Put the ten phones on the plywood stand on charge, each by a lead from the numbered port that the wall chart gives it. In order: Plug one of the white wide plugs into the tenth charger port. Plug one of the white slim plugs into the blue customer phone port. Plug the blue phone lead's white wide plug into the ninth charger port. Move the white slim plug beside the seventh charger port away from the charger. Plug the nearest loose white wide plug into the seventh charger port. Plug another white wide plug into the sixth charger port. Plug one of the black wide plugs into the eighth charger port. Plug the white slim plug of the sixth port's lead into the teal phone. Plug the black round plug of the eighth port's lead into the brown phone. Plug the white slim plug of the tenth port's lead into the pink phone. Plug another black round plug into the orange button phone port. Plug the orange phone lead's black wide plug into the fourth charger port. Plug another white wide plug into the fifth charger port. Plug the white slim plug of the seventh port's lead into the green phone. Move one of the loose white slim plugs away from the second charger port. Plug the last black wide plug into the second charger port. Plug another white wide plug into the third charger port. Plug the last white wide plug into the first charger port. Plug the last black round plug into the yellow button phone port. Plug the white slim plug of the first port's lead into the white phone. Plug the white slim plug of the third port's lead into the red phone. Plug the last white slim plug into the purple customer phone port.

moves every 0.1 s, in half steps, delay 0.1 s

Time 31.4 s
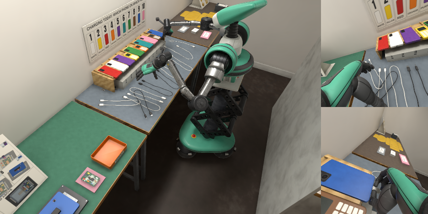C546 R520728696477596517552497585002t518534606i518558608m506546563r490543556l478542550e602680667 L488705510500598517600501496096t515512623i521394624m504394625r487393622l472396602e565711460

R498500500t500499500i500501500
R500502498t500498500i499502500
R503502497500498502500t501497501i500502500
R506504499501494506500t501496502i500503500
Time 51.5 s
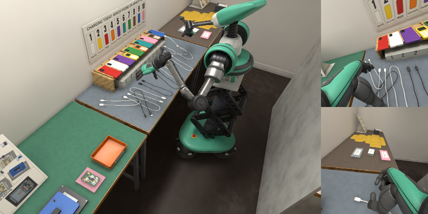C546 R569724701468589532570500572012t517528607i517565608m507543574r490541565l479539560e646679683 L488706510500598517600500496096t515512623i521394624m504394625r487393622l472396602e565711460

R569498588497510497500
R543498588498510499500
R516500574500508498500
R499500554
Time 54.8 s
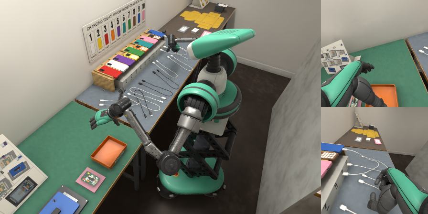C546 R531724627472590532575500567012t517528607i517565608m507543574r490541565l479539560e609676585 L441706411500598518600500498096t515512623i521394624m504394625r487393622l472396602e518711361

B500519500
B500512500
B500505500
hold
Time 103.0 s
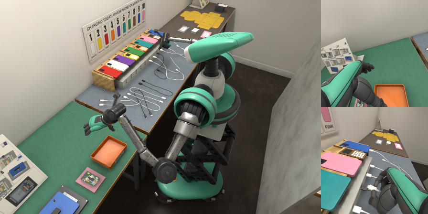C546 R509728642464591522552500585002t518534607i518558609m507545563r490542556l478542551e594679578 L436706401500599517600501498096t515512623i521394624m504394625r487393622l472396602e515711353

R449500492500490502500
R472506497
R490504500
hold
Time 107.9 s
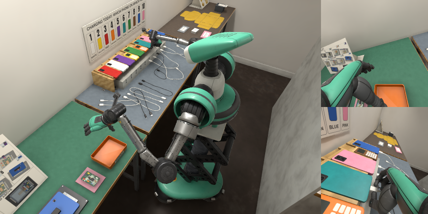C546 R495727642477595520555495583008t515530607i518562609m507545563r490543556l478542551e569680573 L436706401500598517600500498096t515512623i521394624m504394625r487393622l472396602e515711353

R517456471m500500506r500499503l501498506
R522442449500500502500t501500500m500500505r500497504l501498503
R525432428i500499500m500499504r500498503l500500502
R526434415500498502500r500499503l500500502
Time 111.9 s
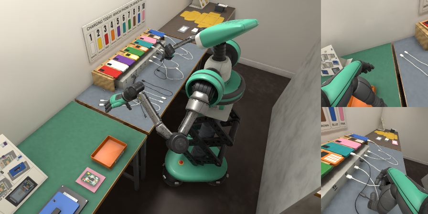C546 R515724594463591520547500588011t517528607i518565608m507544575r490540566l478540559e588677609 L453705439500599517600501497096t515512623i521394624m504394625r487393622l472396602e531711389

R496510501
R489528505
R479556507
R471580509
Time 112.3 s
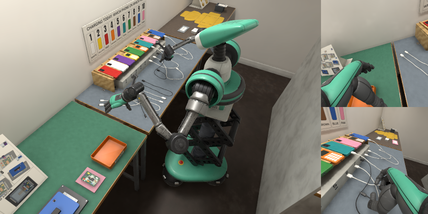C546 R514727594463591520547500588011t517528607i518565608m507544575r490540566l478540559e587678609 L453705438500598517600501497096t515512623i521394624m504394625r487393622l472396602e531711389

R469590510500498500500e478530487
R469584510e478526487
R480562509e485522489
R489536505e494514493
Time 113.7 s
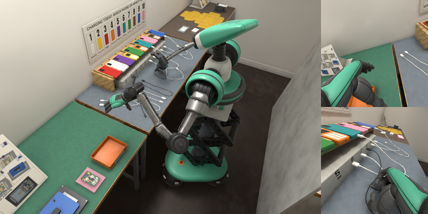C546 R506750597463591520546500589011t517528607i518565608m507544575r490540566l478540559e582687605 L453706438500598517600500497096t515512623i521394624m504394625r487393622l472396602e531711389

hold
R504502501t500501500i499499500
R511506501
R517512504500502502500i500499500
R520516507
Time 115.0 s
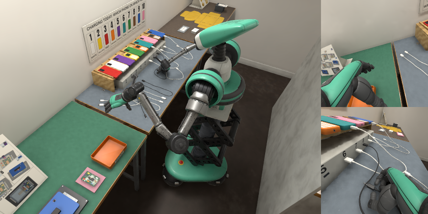C546 R510758599463591520547500588010t517529606i518564608m507544575r490540566l478540559e585690606 L453705438500598517600501497096t515512623i521394624m504394625r487393622l472396602e531711389

R491502504
R495504503
Rt501500500
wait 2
R499500502t500505500i500495500
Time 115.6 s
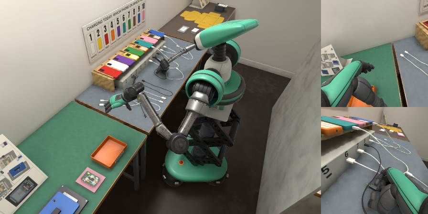C546 R509758600463591520547500588009t518530606i518564607m507544575r490540566l478540559e584690605 L453706438500598517600501497096t515512623i521394624m504394625r487393622l472396602e531711389

R499496502
Ri501495500
R500498502i501495500
R502502501500498500500t500501500i501495500
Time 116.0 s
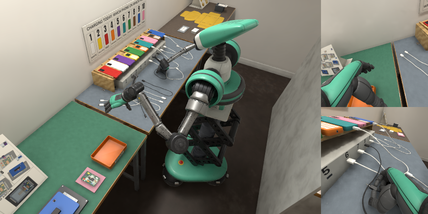C546 R508758600463591520547500588002t518534606i518559608m507544575r490540566l478540559e584690606 L453706438500598517600500497096t515512623i521394624m504394625r487393622l472396602e531711389

R502504500t500499499i500498499
R502506500t501507496i501493495m500500497r500500498l501500498
R500508500t501514492i502488491r500500497
R503502497t502515492i503487492m500500497r500500497l501501497e498494500
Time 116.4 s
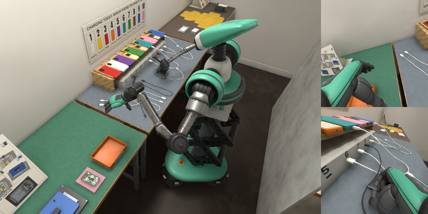C546 R509758600462591520546500589001t518534605i519557607m507544573r490540565l479540558e585690606 L453705438500598517600501497096t515512623i521394624m504394625r487393622l472396602e531711389

R509496496t501517491i502485491m500500497r500500497
R517492492i501484491m500500497r500500497l501500498
R522492488i503484490m500500497r500500497l500500498
R522490488m500500497r500500497l500500498
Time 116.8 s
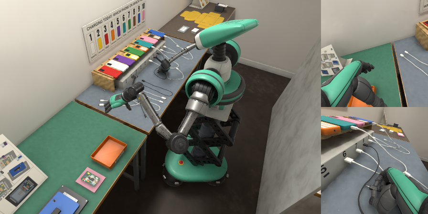C546 R510758599463591520546500589000t518535606i519557608m507544570r490540561l479540556e586689606 L453706438500598517600500497096t515512623i521394624m504394625r487393622l472396602e531711389

R523486492
R524472496i503484489m500500497r500501497l500501498
R530460503
R541450517m500500497l500501498
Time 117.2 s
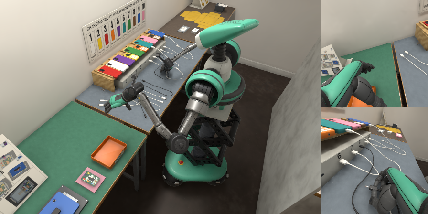C546 R516753598462591520546500589000t517535606i519557608m507544566r490541558l478541553e589688608 L453706438500598517600500497096t515512623i521394624m504394625r487393622l472396602e531711389

R551446533
R561450553m500501498r500501499e584462522
R563458571e595460518
R562464585500500500500
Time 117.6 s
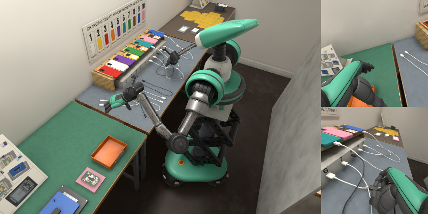C546 R528742606462590520546500589000t517535606i519557608m507544563r490542556l478542551e603681612 L453705438500598517600500497096t515512623i521394624m504394625r487393622l472396602e531711389

R557468595r499502499
R542464603500498500500
R529464606
R515464610
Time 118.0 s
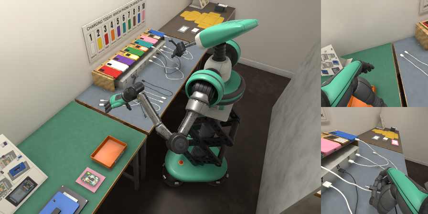C546 R539735627462591519545501589001t517535606i519557608m507545563r490543556l478542551e624675613 L453705438500598517600501497096t515512623i521394624m504394625r487393622l472396602e531711389

R503464613502500500500
R489468612
R473474608
R457482599
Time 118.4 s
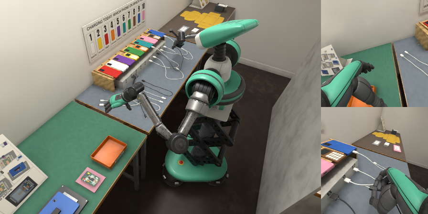C546 R538728651462591519545500589001t517535606i519557608m507545563r490543556l478542551e630673612 L453705438500598517600501497096t515512623i521394624m504394625r487393622l472396602e531711389

R445490592502498501500e435500510
R441498577e432498509
R443504562
R449510542
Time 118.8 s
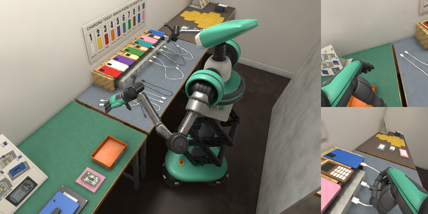C546 R529726668462591518544501590001t517535606i519557608m507545563r490543556l478542551e618673613 L453705438500599517600501497096t515512623i521394624m504394625r487393622l472396602e531711389

R455508528
R469508516
R479506507
R488504503
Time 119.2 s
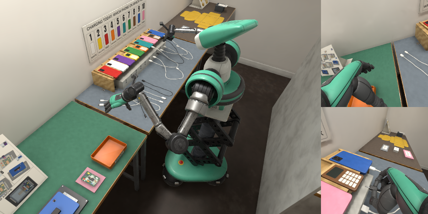C546 R520728676462590519544500590001t517535606i519557608m507545563r490543556l478542551e607675614 L453705438500599517600501497096t515512623i521394624m504394625r487393622l472396602e530711389

hold
hold
hold
R498500500502510500500
R494500501501518498500
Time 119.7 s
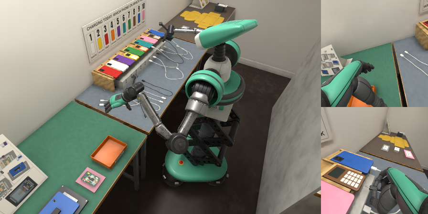C546 R519729676461590519544500590001t517535606i519557608m507545563r490543556l478542551e605675613 L453706438500598517600501497096t515512623i521394624m504394625r487393622l472396602e531711389

R490500502
R489498505500504500500
R493498506
R495500503
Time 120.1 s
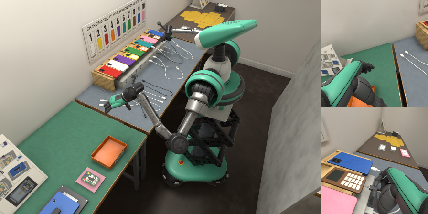C546 R517729677464591523552499586001t517535606i519557608m507545563r490543556l478542551e600675613 L453706438500598517600500497096t515512623i521394624m504394625r487393622l472396602e530711389

R497502503
R497502503
R496500501
R494498501
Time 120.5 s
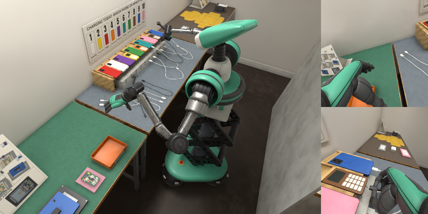C546 R516729678464590523552499586001t517535606i519557608m507545563r490543556l478542551e599676612 L453705438500598517600501497096t515512623i521394624m504394625r487393622l472396602e531711389

R492498502t504516491
R492498502
hold
R494500501
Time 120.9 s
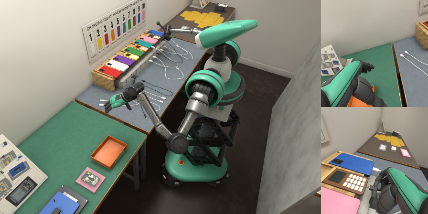C546 R516729678464591523552499586001t517535606i519557608m507545563r490543556l478542551e598676612 L453705438500598517600501497096t515512623i521394624m504394625r487393622l472396602e530711389

hold
hold
hold
hold
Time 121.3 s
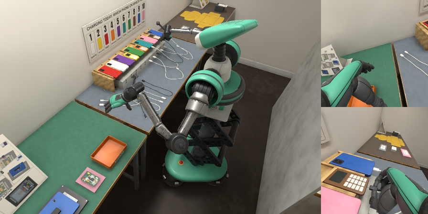C546 R515729678464590523552499586001t517535606i519557608m507545563r490543556l478542551e597676612 L453705438500598517600501497096t515512623i521394624m504394625r487393622l472396602e531711389

R496498501500502498500
R494498501499506496500
R494498501497506495500
R492498502497506495500
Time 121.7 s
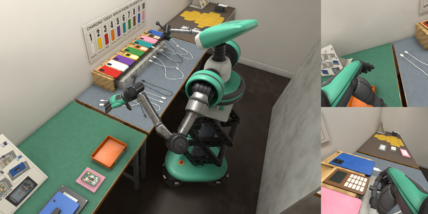C546 R515729678466591523553499585001t517535606i519557608m507545563r490543556l478542551e595676612 L453705438500598517600501497096t515512623i521394624m504394625r487393622l472396602e530711389

R492498502
R492498502
R493498504
R491500504
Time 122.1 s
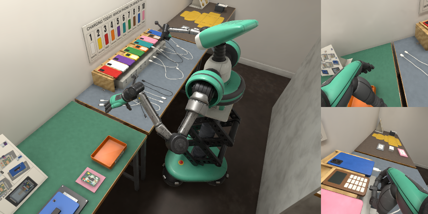C546 R514729678468592522556499583000t517535606i519557608m507545563r490543556l478542551e593676611 L453705438500598517600501497096t515512623i521394624m504394625r487393622l472396602e530711389

R488500503
R488500503
R489500505
hold
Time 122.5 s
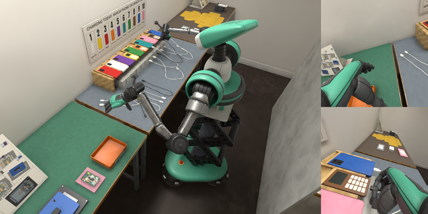C546 R514729679468592523556499583000t516535606i519557608m507545563r490543556l478542551e592676611 L453705438500598517600501497096t515512623i521394624m504394625r487393622l472396602e531711389

R488500503
hold
hold
R490500502
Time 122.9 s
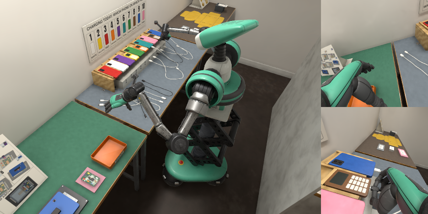C546 R513729679468592523556499583000t516535606i519557608m507545563r490543556l478542551e591676610 L453705438500598517600501497096t515512623i521394624m504394625r487393622l472396602e531711389

hold
hold
R488500503499500496500
hold
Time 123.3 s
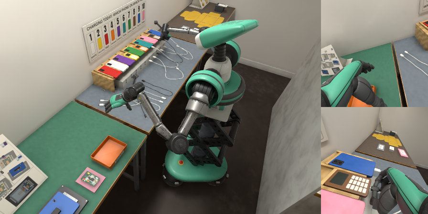C546 R513729679469592523556499583000t516535606i519557608m507545563r490543556l478542551e591676610 L453705438500598517600501497096t515512623i521394624m504394625r487393622l472396602e531711389

R488500503500502502500
R488500503504502509500
R488500503500500502500
R488500503496500493500t506516491
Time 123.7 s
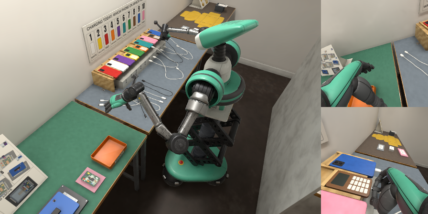C546 R512729680467591524557499582000t516535606i519557608m507545563r490543556l478542551e590676610 L453705438500598517600501497096t515512623i521394624m504394625r487393622l472396602e531711389

R488500503500500498500
R488500503504500509500
R488500503501500506500
R488498503498498499500
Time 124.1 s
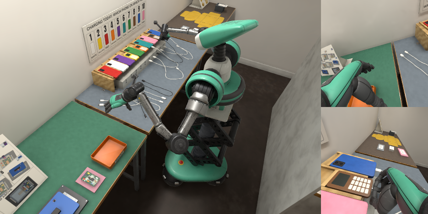C546 R512729680467591524557499582001t516535606i519557608m507545563r490543556l478542551e589677610 L453705438500598517600501497096t515512623i521394624m504394625r487393622l472396602e530711389

hold
R490500502500500498500
hold
hold
